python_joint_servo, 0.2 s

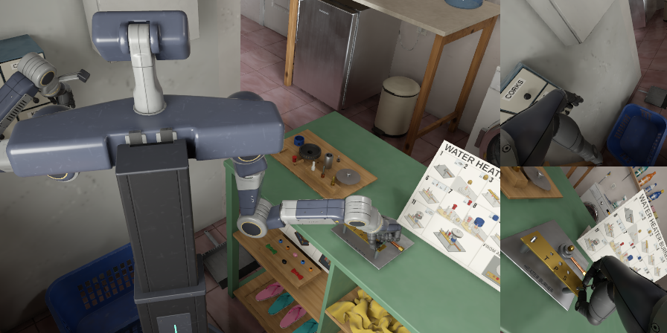R joints 85 11 33 102 23 -81 -65, -4 -607 63, -18 -17 -97, 56 -83 4, 3, tips 18 33 107, 18 58 108, 7 44 67, -10 42 60, -21 40 54. L joints 72 83 -55 125 76 -98 45, 402 259 339, 0 0 -100, -100 0 0, 96, tips 15 12 123, 21 -106 124, 4 -106 125, -13 -107 122, -28 -102 104. Torso joints 656. Base. Camera -824 -51 1102, 76 -15 -64, -17 -98 2
right.servo_j([1.479, 0.192, 0.579, 1.773, 0.393, -1.409, -1.132])
right.gripper.move(0.003)
right.move_thumb(0.018, 0.033, 0.107)
right.move_index(0.018, 0.058, 0.108)
right.move_middle(0.007, 0.044, 0.067)
right.move_ring(-0.010, 0.042, 0.060)
right.move_little(-0.021, 0.040, 0.054)
left.servo_j([1.249, 1.454, -0.958, 2.175, 1.321, -1.713, 0.780])
left.gripper.move(0.096)
left.move_thumb(0.015, 0.012, 0.123)
left.move_index(0.021, -0.106, 0.124)
left.move_middle(0.004, -0.106, 0.125)
left.move_ring(-0.013, -0.107, 0.122)
left.move_little(-0.028, -0.102, 0.104)
torso.move(0.656)
base.move(0.000, 0.000, 0.000)

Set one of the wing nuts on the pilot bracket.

right.servo_j([1.475, 0.191, 0.577, 1.768, 0.391, -1.402, -1.129])
right.gripper.move(0.000)
right.move_thumb(0.018, 0.036, 0.106)
right.move_index(0.019, 0.054, 0.106)
right.move_ring(-0.010, 0.042, 0.059)
right.move_little(-0.021, 0.041, 0.054)
left.move_little(-0.028, -0.104, 0.102)
